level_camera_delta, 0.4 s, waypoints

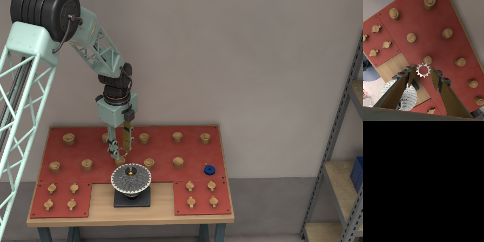R -186 1230 1264, 0 100 1, 59 -1 81, 51. Base. Camera 1343, 2 65 76, 100 -3 0

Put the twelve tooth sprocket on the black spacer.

R518442451498569501490 B500500500
